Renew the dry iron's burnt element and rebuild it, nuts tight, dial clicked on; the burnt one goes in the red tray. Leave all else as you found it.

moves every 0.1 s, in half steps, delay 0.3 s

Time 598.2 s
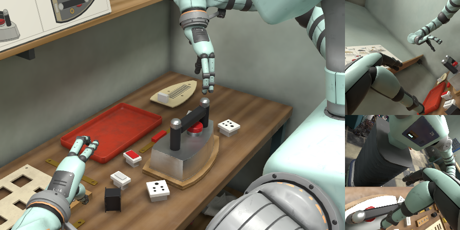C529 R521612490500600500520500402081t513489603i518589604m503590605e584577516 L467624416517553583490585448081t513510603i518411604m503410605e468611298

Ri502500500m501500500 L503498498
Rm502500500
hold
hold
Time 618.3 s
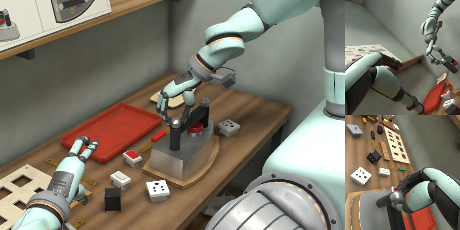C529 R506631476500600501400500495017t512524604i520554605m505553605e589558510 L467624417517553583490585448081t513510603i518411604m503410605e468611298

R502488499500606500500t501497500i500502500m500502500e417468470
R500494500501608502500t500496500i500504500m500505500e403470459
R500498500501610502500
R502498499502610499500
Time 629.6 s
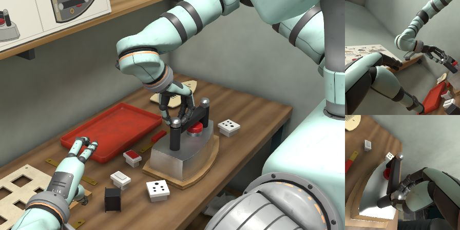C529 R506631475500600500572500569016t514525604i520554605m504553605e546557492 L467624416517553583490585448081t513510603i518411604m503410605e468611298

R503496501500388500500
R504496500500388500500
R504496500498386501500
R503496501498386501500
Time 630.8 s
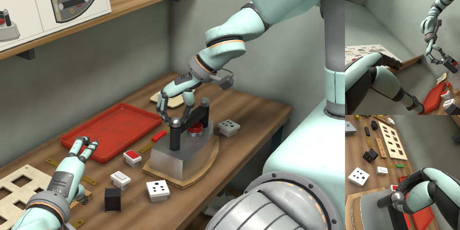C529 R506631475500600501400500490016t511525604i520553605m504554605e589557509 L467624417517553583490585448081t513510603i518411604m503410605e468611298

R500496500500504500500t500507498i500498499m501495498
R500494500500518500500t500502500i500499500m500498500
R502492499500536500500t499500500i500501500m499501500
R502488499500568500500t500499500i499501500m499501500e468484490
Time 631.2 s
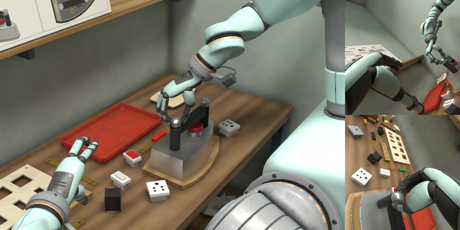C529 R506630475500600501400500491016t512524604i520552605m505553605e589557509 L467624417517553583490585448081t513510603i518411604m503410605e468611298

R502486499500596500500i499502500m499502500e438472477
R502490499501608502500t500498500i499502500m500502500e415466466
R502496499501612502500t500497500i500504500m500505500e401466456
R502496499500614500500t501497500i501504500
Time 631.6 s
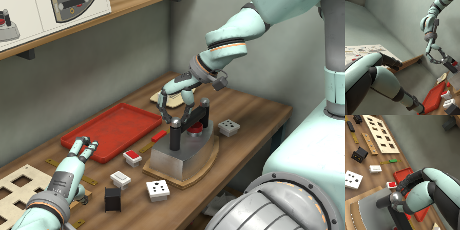C529 R506629475501600500407501538019t511523604i520554605m504555605e582554507 L467624417517553583490585448081t513510603i518411604m503410605e468611298

R502496499502614499500t501497500i501504500
R502498499502612499500m501501499
R504498500502612499500m501501499
R504498500501614497500m501500500
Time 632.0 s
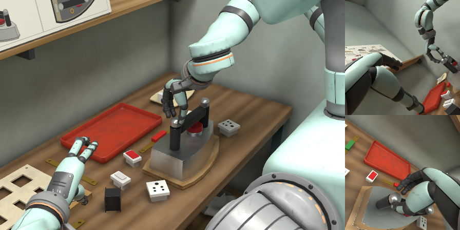C529 R505628475499600499467500595027t512520604i520558605m504560605e562548497 L467624416517553583490585448081t513510603i518411604m503410605e468611298

R504498500499614498500
R504500500500612500500
R503498501500610500500
R502498499500610500500
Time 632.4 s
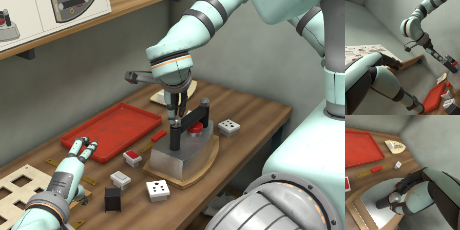C529 R506628475499600500550500586029t512519604i520560605m505560605e549552491 L467624416517553583490585448081t513510603i518411604m503410605e468611298

R503498501500610500500
R504498500500610500500
R503498501498610501500
R504500502498610501500
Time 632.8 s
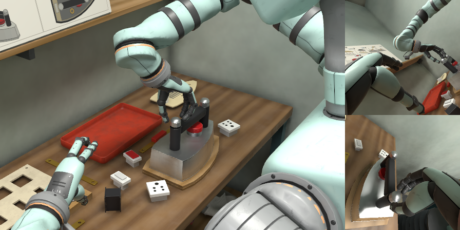C529 R505628475500600501598500519029t512519604i520560605m506560605e546560493 L467624416517553583490585448081t513510603i518411604m503410605e468611298

R504500502498610501500
R504498502498610501500
R504498500499610503500
R504498500501612502500
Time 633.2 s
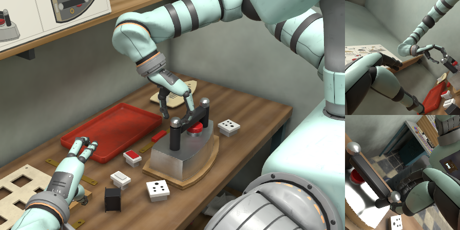C529 R505629475500600501580500439029t512519604i520560605m506560605e554572504 L467624416517553583490585448081t513510603i518411604m503410605e468611298

R503498501498612501500
R503504501499612503500
R503508498499604503500
R502504496498564504500
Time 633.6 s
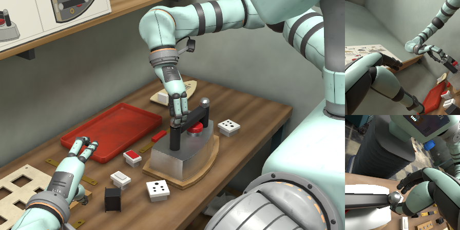C529 R506629476501600501507501400029t512519604i520560605m506560605e571580514 L467624417517553583490585448081t513510603i518411604m503410605e468611298

R501498497498522504500
hold
hold
R502500499501496502500t501502500i500499500m500497500
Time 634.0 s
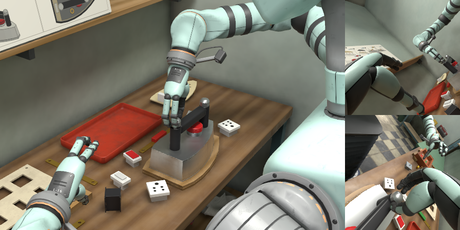C529 R506630475501600500458500409029t512519604i520560605m506560605e583581516 L467624417517553583490585448081t513510603i518411604m503410605e468611298

R503500501501494502500t501505500i500496500m500495500
R503498501501492502500m500495500
R502496499500486500500t500504500i500496500m500495500
R501496497500472500500t500503500i500496500m500496500
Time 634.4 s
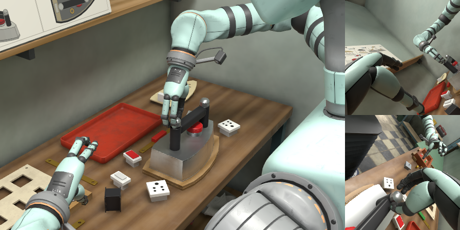C529 R506631476500600500460500408026t513520604i520559605m506558605e583581516 L467624417517553583490585448081t513510603i518411604m503410605e468611298

R502498499500456500500t500499500i500496500
R502498499502428499500t499500500i500500501m500499500
R502498499502404499500t500506498i499498499m500497498
R502498499500394500500t501513496i499495498m500494497
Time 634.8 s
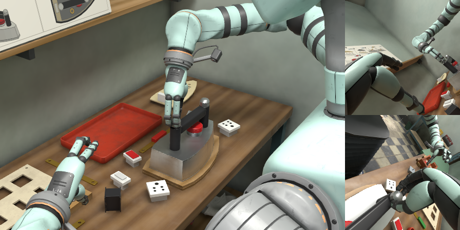C529 R506630476500600500480500402019t513523604i520555605m505553606e578582515 L467624417517553583490585448081t513510603i518411604m503410605e468611298

R503498498500390500500t501516495i499493497m500492496
R503496498503390501500t501514496i499493498
R503496501503390501500
R503496501503390501500m499492497
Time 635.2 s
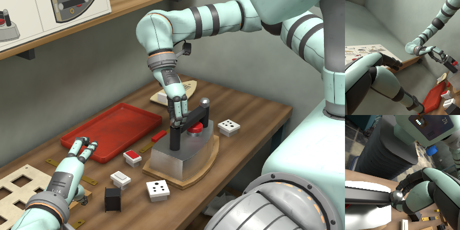C529 R505631475500600500554500416017t513525604i520555605m505553605e561579509 L467625417517553583490585448081t513510603i518411604m503410605e468611298

R503496501503390501500
R503496501502390499500
R503496501502390499500
R503496501501390502500
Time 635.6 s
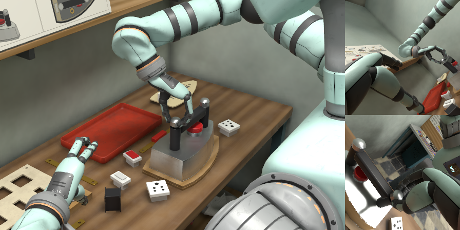C529 R506631475499600500599501483016t513525604i520555605m505553605e548568499 L467624416517553583490585448081t513510603i518411604m503410605e468611298

R501496502501390502500
R501496502500390500500
R501496502500390500500
R501496502500390500500
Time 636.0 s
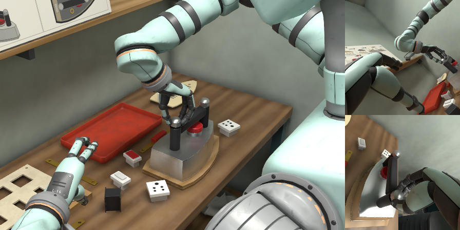C529 R506630475500600500579500561016t513525604i520555605m504553605e546557491 L467624416517553583490585448081t513510603i518411604m503410605e468611298

R501496502500390500500
R501496502500390500500
R500496500498392501500
R500498500498392501500
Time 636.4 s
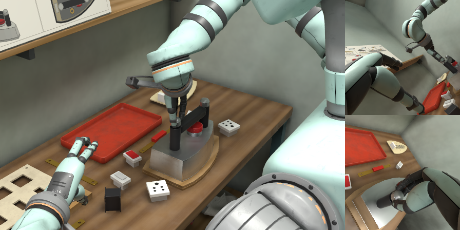C529 R506630475500600501507499600016t511525604i520554605m504553605e553550493 L467624416517553583490585448081t513510603i518411604m503410605e468611298

R502498499498392501500
R502496499498392501500
R502496499498390501500
R502494499497390499500
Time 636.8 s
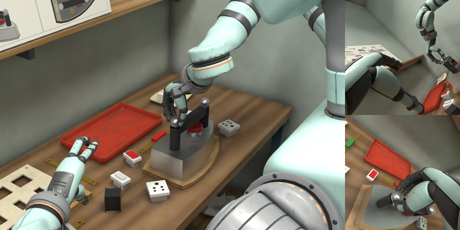C529 R506630475500600501431500572016t511525604i520554605m504553605e570550502 L467624417517553583490585448081t513510603i518411604m503410605e468611298

R502492499497400499500
R501490497499438503500
R499492498
Rt502511497i499495499m500493497
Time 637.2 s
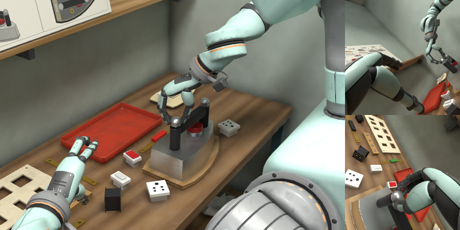C529 R506630476501600501400501500016t512525604i520554605m504553605e588556509 L467624417517553583490585448081t513510603i518411604m503410605e468611298

Rt502513496
R502494499t502514496i499494498m500492497
R502478499
R503460501500502500500t502511497i499495498m501493497e511482491
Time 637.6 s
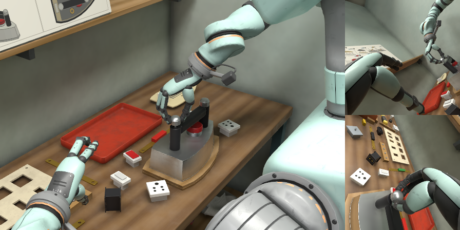C529 R506629476500600501400500490016t512525604i520554605m504552605e590556509 L467624417517553583490585448081t513510603i518411604m503410605e468611298

R511448514500516500500t501509498i499496499m501495498e527480490
R523446533500536500500e542486492
R538464561500562500500m500494498e549498495
R551486584500586500500t501512496i498494498m500493497e547506499
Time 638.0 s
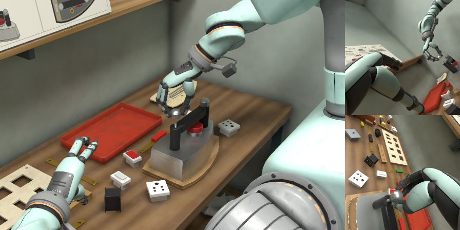C529 R506622477500600501400500496016t513525604i520554605m505552605e593553507 L467624417517553583490585448081t513510603i518411604m503410605e468611298

R555506595500598500500t501514496e533510500
R557518599500602500500i498493498m500492496e517508501
R557522599502602499500i499493498e501506502
R557522599502602499500e489502502
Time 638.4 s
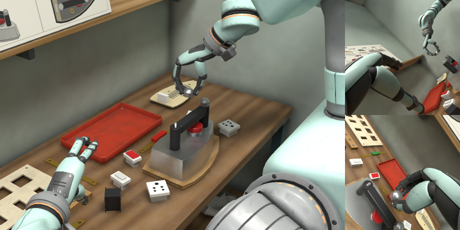C529 R518620496499600499419500559016t513525604i520555605m506552605e604554507 L467624417517553583490585448081t513510603i518411604m503410605e468611298

R557524599502602499500e484510508
R557522599503602498500e476512510
R557524599503604498500e468508509
R557524599502602499500e462506507
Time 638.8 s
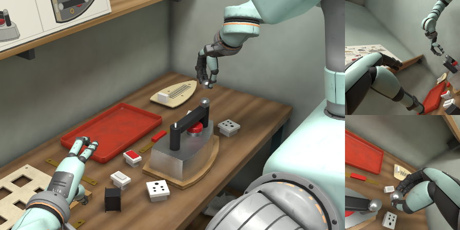C529 R528624515499600499473501596016t513525604i520554605m506552605e605556508 L467624417517553583490585448081t513510603i518411604m503410605e468611298

R557524599502602499500
R559522598503602498500
R559524598503602498500
R558526596502600499500
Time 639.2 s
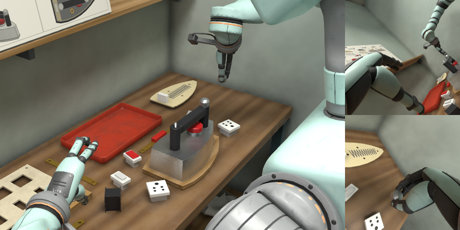C529 R540630536499600499548502588016t513525604i520554605m506552605e600558510 L467624417517553583490585448081t513510603i518411604m503410605e468611298

R555540591502594499500
R549556582502586499500
R538576564503566498500
R528588544503546498500
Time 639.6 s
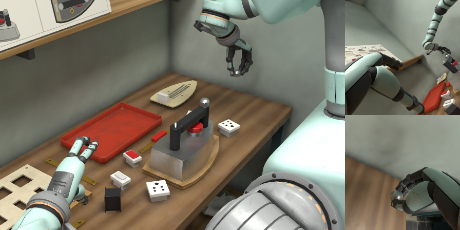C529 R553637557499600499595501532016t513525604i520554605m506552605e589565513 L467624417517553583490585448081t513510603i518411604m503410605e468611298

R518580524503526501500
R509566511503512501500
R506548501
R503530498
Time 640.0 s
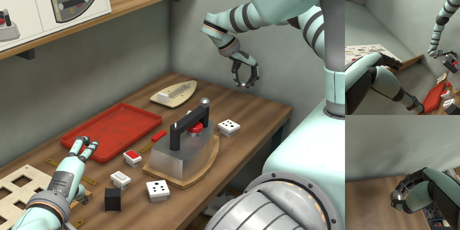C529 R558654568500600499600500495016t513525604i520554605m506552605e578582515 L467624417517553583490585448081t513510603i518411604m503410605e468611298

R501514497
Rt500515495i499494498m499493497
hold
hold
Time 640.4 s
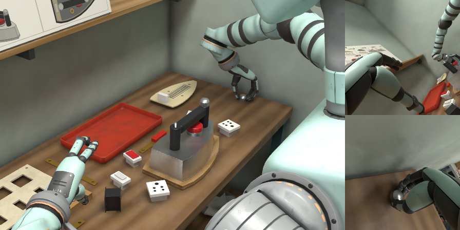C529 R559662568500600500600500493016t513525604i520554605m506552605e576587516 L467624417517553583490585448081t513510603i518411604m503410605e468611298

Rt500507498i499497499m500496498
Rt500499500i499500500m501500500
Ri500501500m501501500
Rt501498500i500502500m501502500
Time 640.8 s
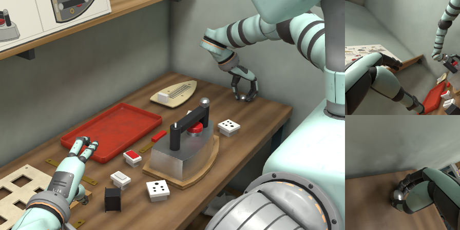C529 R559662568500600500600500493016t512525604i521554605m505552605e576588516 L467624417517553583490585448081t513510603i518411604m503410605e468611298

Rt501498500i500502500m500502500
Rt500497500i500503500m500503500
Rt500493500i500507500m500509500
Ri500505500m500508500
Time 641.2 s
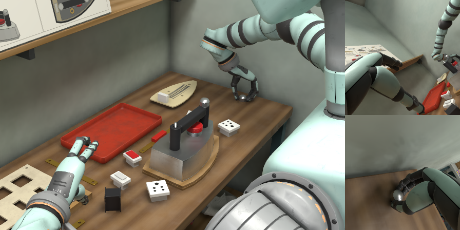C529 R559662568500600500600500493021t513522604i521557605m506554605e576588516 L467624417517553583490585448081t513510603i518411604m503410605e468611298

hold
hold
R503486498i500501500
R503466498
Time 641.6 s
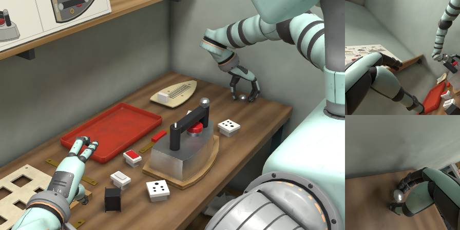C529 R559663568500600500600500493034t513516604i521562605m506562605e576588516 L467624417517553583490585448081t513510603i518411604m503410605e468611298

R500440493500504500500
R494416483500510500500
R485408465500526500500
R473414442500546500500
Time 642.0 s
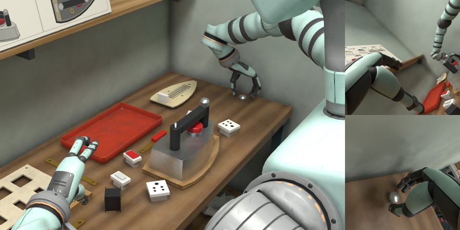C529 R559656568500600500600500492035t513515604i521563605m506563605e578583516 L467624417517553583490585448081t513510603i518411604m503410605e468611298

R461428423500564500500
R452446409497574499500
R450460402497580499500
R450464399497584499500
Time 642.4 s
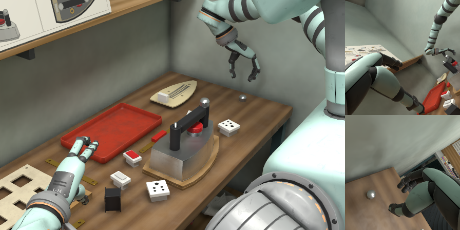C529 R553638557499600502592501461035t513515604i521563605m506563605e579572514 L467624417517553583490585448081t513510603i518411604m503410605e468611298

R452466398496584500500
R450468399497584502500
R450466399497584502500
R450466399497584502500
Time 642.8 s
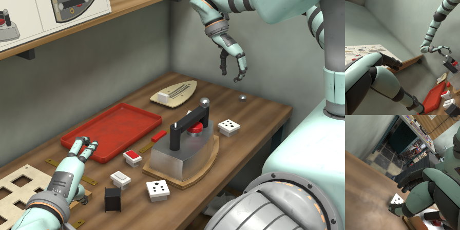C529 R541630536500600502554501416035t513515604i521563605m506563605e585570514 L467624417517553583490585448081t513510603i518411604m503410605e468611298

R450470402497582502500
R452476405497580502500
R462488420495566503500
R475504445495546503500e518500498
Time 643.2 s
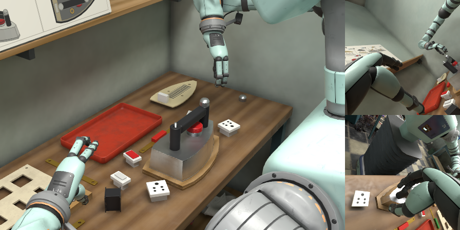C529 R530624515500600502495502400035t513515604i521563605m506563605e596571515 L467624417517553583490585448081t513510603i518411604m503410605e468611298

R485510469497526502500e506498498
R494506487497512502500
hold
hold
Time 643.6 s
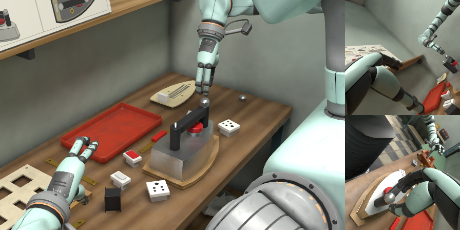C529 R524624502500600501460501408035t513515604i521563605m506563605e601571514 L467624417517553583490585448081t513510603i518411604m503410605e468611298

hold
R503512498
R503526498t500505500i499498500m500498500
R502528499t500502500
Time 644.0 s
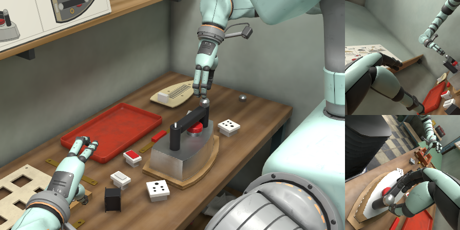C529 R523625502500600500458500409035t513515604i521563605m506563605e602571514 L467624417517553583490585448081t513510603i518411604m503410605e468611298

R502522499t500503500i499499500m500499500
Rt500508499i500496500m499496499
R503500498t499500500i500501500m499500500
R502498499t500505499i500498500m500497500
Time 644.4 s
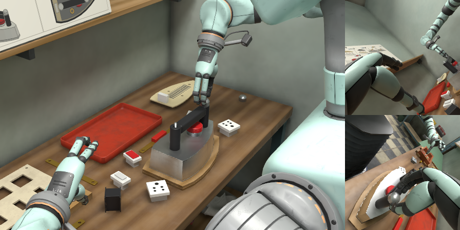C529 R523631502500600500458500409031t513518604i520562605m506561605e601573514 L467624417517553583490585448081t513510603i518411604m503410605e468611298

Rt500497501i500500501m500500501
Rt500500501i500498501m500499501
R501496497502498499500t500502501i500496500m500496500
R501496497502496499500t500504500i500494500m500495500
R502498499500492500500t500505500i500493500m500495500
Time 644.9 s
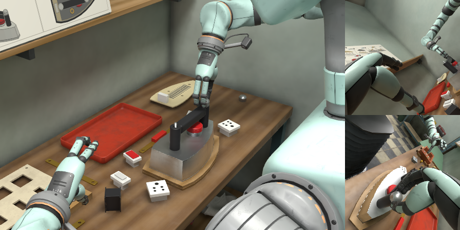C529 R523631502500600500458500409027t513521604i520560605m505559605e601573514 L467624417517553583490585448081t513510603i518411604m503410605e468611298

R502498499500486500500t500500499m500495500
R501498497500472500500t500504499i500499499m500499499
R501498497500456500500t501511497i499496498m500497498
R502498499500426500500t501519494i499494497m500495497
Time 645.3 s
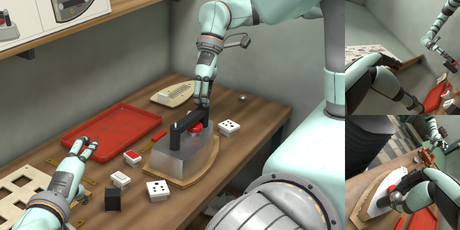C529 R523631502500600500463500407019t513523605i520554606m505555605e600573515 L467624417517553583490585448081t513510603i518411604m503410605e468611298

R502496499500398500500t501519494i499492497m500494497
R501496497502388499500i499491497m500493497e405484489
R501496497502386499500
R501496497502386499500
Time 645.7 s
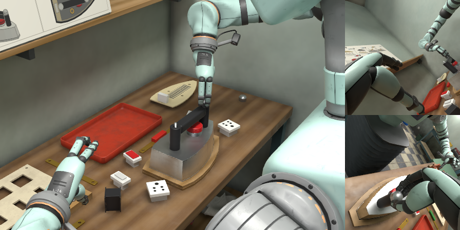C529 R524631502500600500507500400016t513525604i520554605m505553604e587574515 L467624417517553583490585448081t513510603i518411604m503410605e468611298

R501496497502386499500
R501496497502384499500
R502496499502384499500
R502496499502384499500
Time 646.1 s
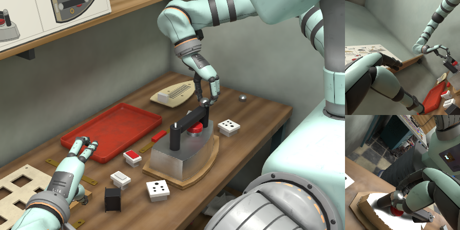C529 R523631502500600500580500440016t514525604i520554605m505553604e571567510 L467624417517553583490585448081t513510603i518411604m503410605e468611298

R502496499502384499500
R502496499500384500500
R502496499500386500500
R502496499501386502500
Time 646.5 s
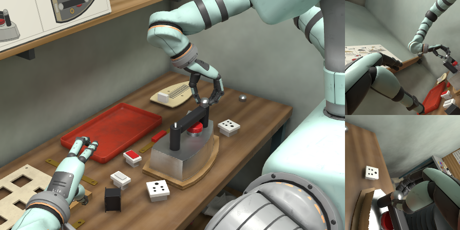C529 R523631502500600500597500523016t514526604i520554605m505554604e567558505 L467624416517553583490585448081t513510603i518411604m503410605e468611298

R501496502500386500500
R501496502500386500500
R502496499498386501500
R502494499498386501500
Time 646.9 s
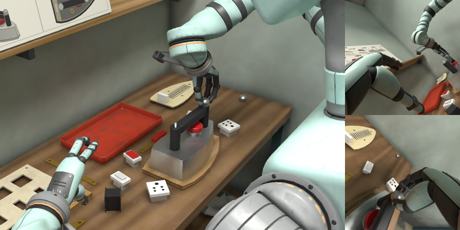C529 R523631502500600501545499589016t513526604i520554605m505554604e575552505 L467624416517553583490585448081t513510603i518411604m503410605e468611298

R502496499498388501500e610526513
R501496497498388501500
R501496497499386498500e606554507
R501496497500388500500
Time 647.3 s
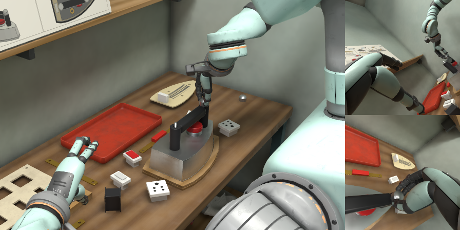C529 R523631502500600500460500592016t512526604i520554605m505554604e597555508 L467624417517553583490585448081t513510603i518411604m503410605e468611298

R501496497498396501500
R501494497499432503500
hold
R501494497500496500500
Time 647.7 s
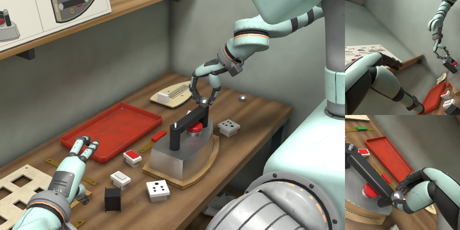C529 R524631502501600501405501531016t512526604i520554605m505554604e616564508 L467624417517553583490585448081t513510603i518411604m503410605e468611298

hold
hold
R500494496500516500500t502513496i499494498m500494498
R500490496500536500500t501505499i500498500m500497500
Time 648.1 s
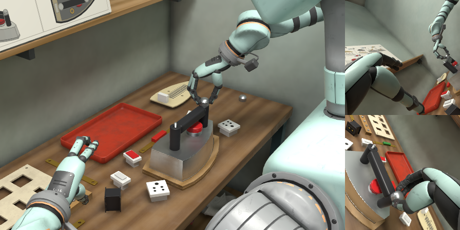C529 R524631502500600500401500511016t512525604i520554605m505554604e617565508 L467624417517553583490585448081t513510603i518411604m503410605e468611298

R501486497501566497500t500499500i500501500m500501500
R501484497502594499500i500501500e444468505
R501488497503608501500t500498500i499501500m500501499e415458504
R499494498503610501500t500497500i500502500m500502500e394454501
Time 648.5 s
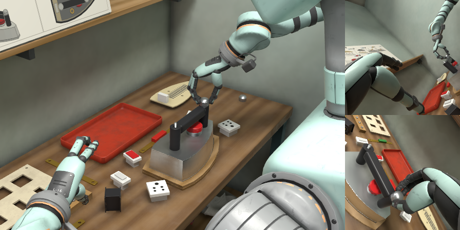C529 R524631502500600500404501530017t512525604i521555605m505555605e615564508 L467624417517553583490585448081t513510603i518411604m503410605e468611298

R499496498503608501500t501495500i500504500m500504500
R500496500503608501500
R500496500503610501500t501497500i500503500m500503500
R502496499502610499500
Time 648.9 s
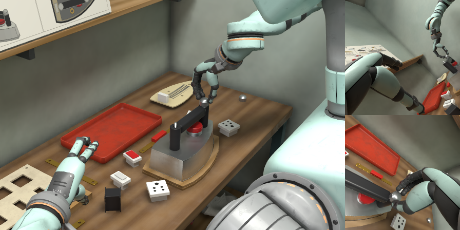C529 R523629502500600499453501588021t512523604i520556605m505556604e595555508 L467624416517553583490585448081t513510603i518411604m503410605e468611298

R502496499502610499500
R502498499502608499500
R502498499502608499500
R502496499502608499500
